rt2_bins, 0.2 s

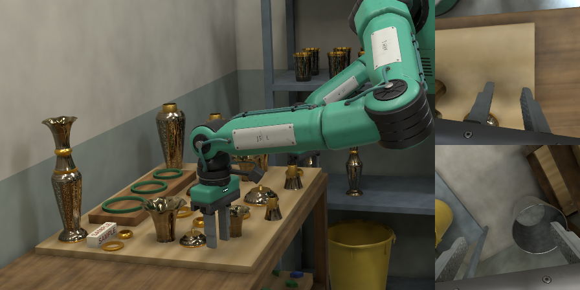R 560 -127 746, 0 0 -100, 0 100 0, 110. L 221 646 874, 1 0 -100, -14 99 0, 36. Base. Camera -692 1599 1394, 67 -71 -24, -74 -67 -6

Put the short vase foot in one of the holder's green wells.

0 128 128 128 128 128 128 0 128 128 128 128 128 128 172 128 128 128
